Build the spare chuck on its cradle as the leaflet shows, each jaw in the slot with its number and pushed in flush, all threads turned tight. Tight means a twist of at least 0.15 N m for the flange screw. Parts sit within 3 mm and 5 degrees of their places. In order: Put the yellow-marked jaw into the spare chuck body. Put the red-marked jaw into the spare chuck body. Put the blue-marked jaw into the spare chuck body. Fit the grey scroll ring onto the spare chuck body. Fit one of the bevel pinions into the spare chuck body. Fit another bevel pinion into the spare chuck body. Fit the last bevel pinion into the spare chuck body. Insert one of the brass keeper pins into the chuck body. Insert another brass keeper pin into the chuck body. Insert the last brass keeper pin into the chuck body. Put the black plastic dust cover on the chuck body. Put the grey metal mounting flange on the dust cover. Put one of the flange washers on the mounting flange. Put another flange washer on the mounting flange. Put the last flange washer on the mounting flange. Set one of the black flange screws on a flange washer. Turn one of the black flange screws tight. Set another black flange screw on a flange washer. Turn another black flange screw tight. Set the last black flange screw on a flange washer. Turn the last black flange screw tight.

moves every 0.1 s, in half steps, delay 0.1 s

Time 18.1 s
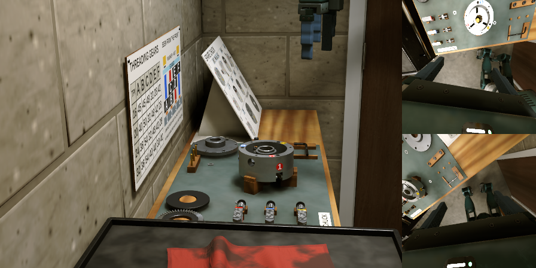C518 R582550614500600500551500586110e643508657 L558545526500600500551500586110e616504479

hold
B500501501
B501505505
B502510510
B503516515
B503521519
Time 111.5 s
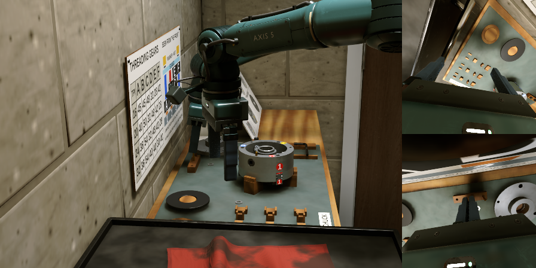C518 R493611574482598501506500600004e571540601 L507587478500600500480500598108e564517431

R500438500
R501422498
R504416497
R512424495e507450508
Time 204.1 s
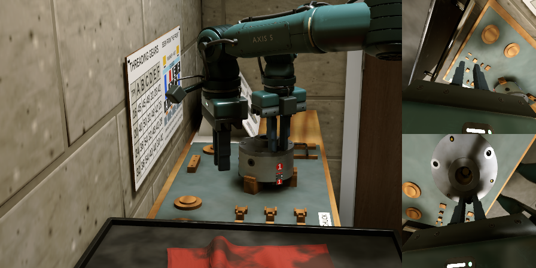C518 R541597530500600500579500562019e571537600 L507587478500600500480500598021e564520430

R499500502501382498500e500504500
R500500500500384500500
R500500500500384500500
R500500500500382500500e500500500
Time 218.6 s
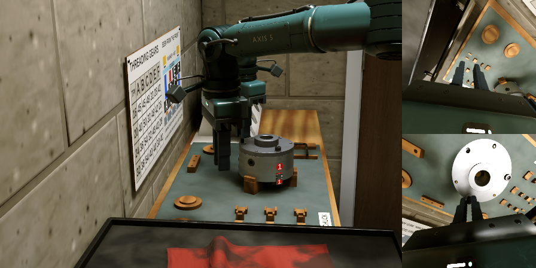C518 R523594545500600500555500417012e571539603 L507587478500600500480500598021e564520430

hold
hold
R500504500
R500508500
R500510500
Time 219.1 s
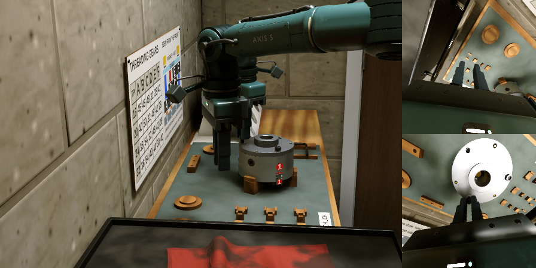C518 R522595545500600500555500417012e571540603 L507587478500600500480500598021e564520430

R500508500
R502506501
hold
hold
R499504502500548500500
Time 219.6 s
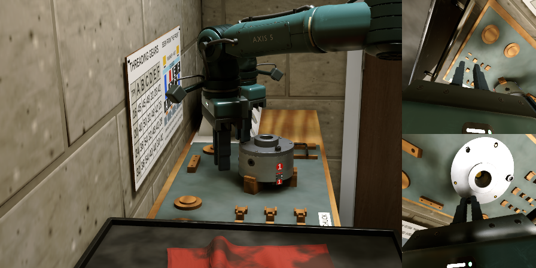C518 R523596545500600500555500417012e571540603 L507587478500600500480500598021e564520430

R499504502500598500500
R499504502502616501500e500498500
R499504502502616501500
R499504502502618501500
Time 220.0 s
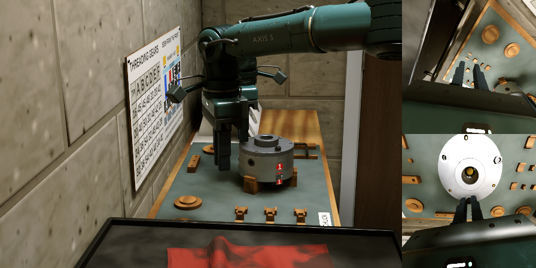C518 R523596545500600500491500400012e571540603 L507587478500600500480500598021e564520430

R501504503502620501500e499498502
R501504503502618501500
R501504503502618501500
R501504503500618500500e498502499
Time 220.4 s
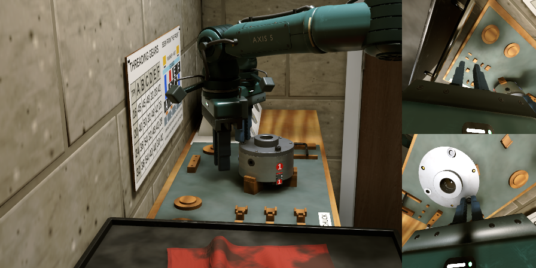C518 R522596545500600500417500444012e571540603 L507587478500600500480500598021e564520430

R501504503500618500500
R501504503502618501500
R501504503502620501500e501498503
R503504504500620500500
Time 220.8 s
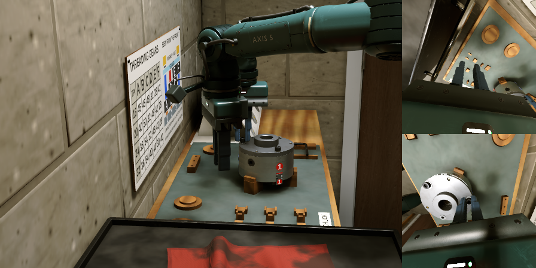C518 R522596545500600500404500528012e571540603 L507587478500600500480500598021e564520430

R503504504500618500500
R503504504501618498500e500500500
R503504504501618498500
R503504504501618498500
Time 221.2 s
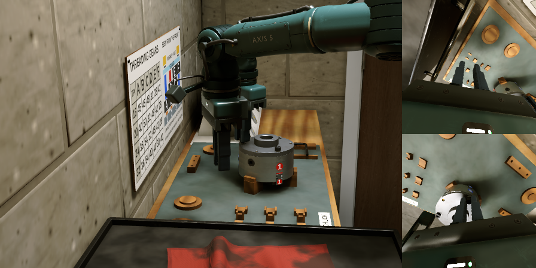C518 R522596545500600500461500592012e571540603 L507587478500600500480500598021e564520430

R504502502500618500500e499498502
R504502502502620501500
R504500502500620500500
R504500502500618500500e499500502
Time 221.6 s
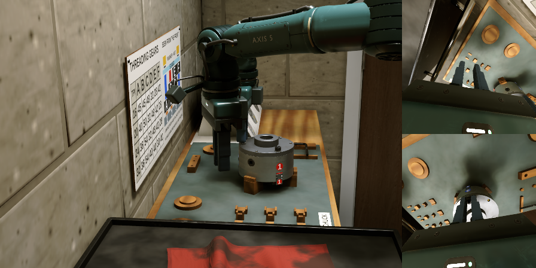C518 R522596545499600500546500589012e571540603 L507587478500600500480500598021e564520430

R502498501501618498500
R502498501500618500500e500498500
R502496501500618500500
R502496501500618500500e499496502
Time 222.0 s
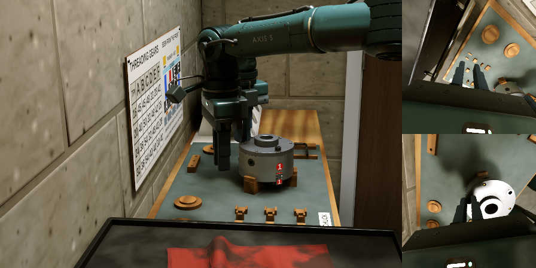C518 R522596545500600500598500521012e571540603 L507587478500600500480500598021e564520430

R502494501502610501500
R502494501502568501500
R502494501500524500500
hold
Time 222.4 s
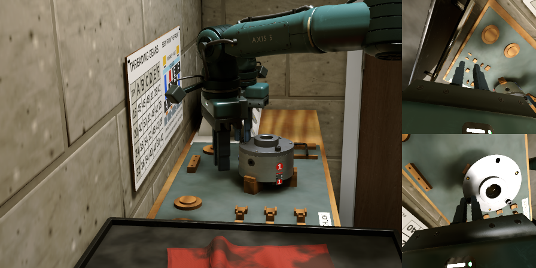C518 R522596545500600500591500459012e571540603 L507587478500600500480500598021e564520430

hold
R500496500
R499498502500498500510
R499500502500498500507
hold
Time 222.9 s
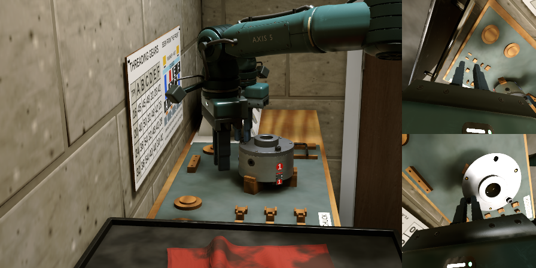C518 R522596545500600500591500459018e571540603 L507587478500600500480500598021e564520430

hold
R501500498500492500500
R501500498500450500500
R500500500500406500500e498496499
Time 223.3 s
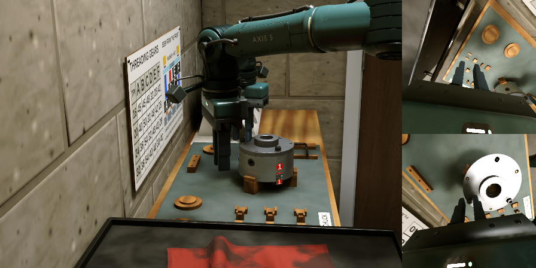C518 R522596545500600500594500465019e571541603 L507587478500600500480500598021e564520430

R500500500500386500500
R500500500500380500500
R502502501501380498500e498500499
R500500500501380498500
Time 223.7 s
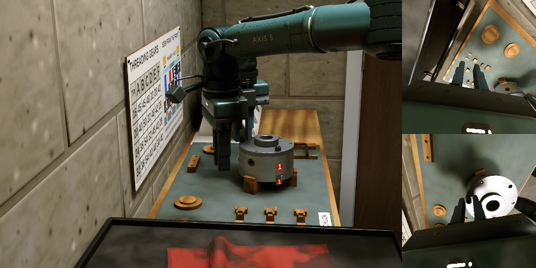C518 R522596545500600500588500548019e571540603 L507587478500600500480500598021e564520430

R500498500499382497500
R500500500499380497500e500498500
R500502500500382500500
R500500500500382500500
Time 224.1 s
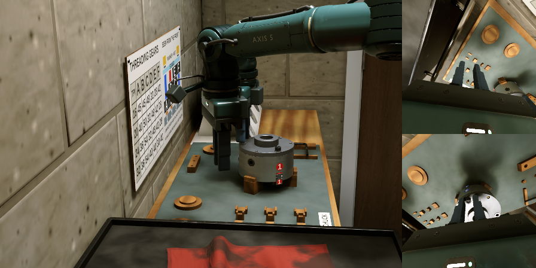C518 R522596545500600500517500599019e571540603 L507587478500600500480500598021e564520430

R500500500499380497500e500498500
R500500500499380497500
R500500500500380500500
R500500500500382500500e499498502
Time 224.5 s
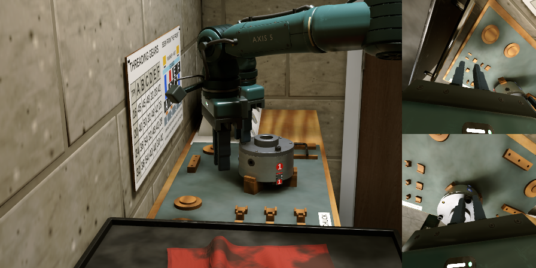C518 R523596545500600500433500574019e571541603 L507587478500600500480500598021e564520430

R500500500500382500500
R500500500498380499500
R500500500499380497500e500500500
R500500500501380498500
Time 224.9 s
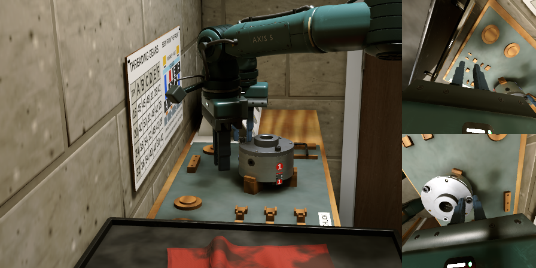C518 R523596545500600500400500494019e571540603 L507587478500600500480500598021e564520430

R501500498500380500500
R500500500500380500500e501498503
R499500502500382500500
R500500500498382499500
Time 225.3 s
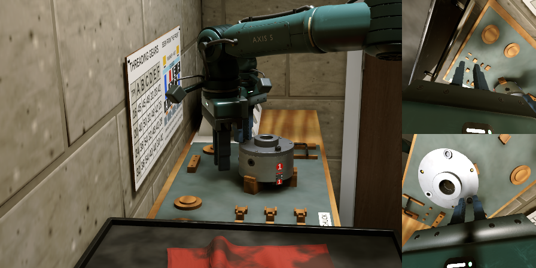C518 R522596545500600500442500418019e571540603 L507587478500600500480500598021e564520430

R500500500499380497500e500498500
R500500500500388500482
R500500500500430500500
R500500500500474500500
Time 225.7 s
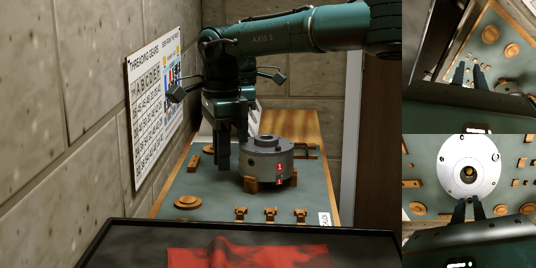C518 R523596545500600500521500402014e571540603 L507587478500600500480500598021e564520430

hold
R499500502500508500500
R499500502500552500500
R499500502502596501500e500496500
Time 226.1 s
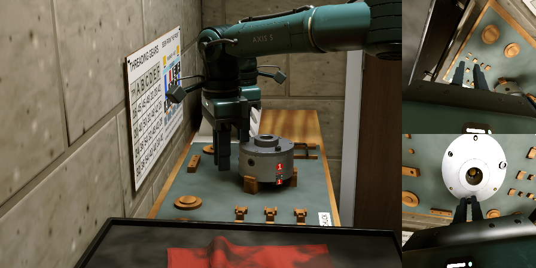C518 R523596545500600500519500402012e571541603 L507587478500600500480500598021e564520430

R499500502502616501500
R499500502502620501500
R498500504502620501500e499496502
R498500504502620501500
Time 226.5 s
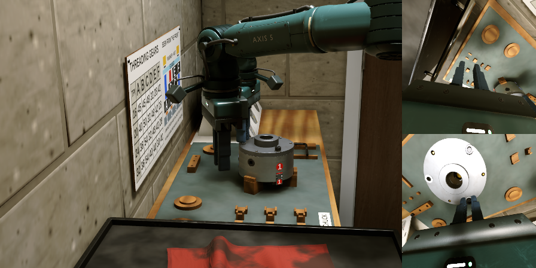C518 R523596545500600500439500421012e571540603 L507587478500600500480500598021e564520430

R500500504502622501500
R500500504502622501500
R500500504502620501500e501496503
R500500504502620501500
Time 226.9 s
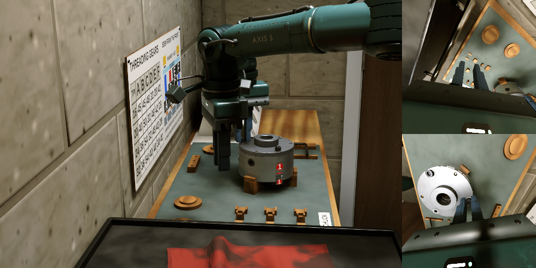C518 R522596545500600499400500499012e571541603 L507587478500600500480500598021e564520430

R502500505502620501500
R502500505503620499500e500496500
R503500504503620499500
R503500504502620501500
